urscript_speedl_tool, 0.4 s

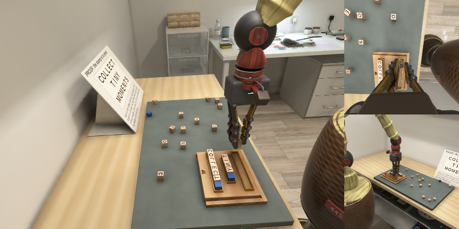R 167 369 462, 0 100 1, 99 0 12, 15. Camera 472, -2 53 85, 100 5 0

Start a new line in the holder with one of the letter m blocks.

speedl(in_tool([-0.038, -0.009, 0.007, 0.01, 0.01, 0.19]), a=5)
rq_move(255)
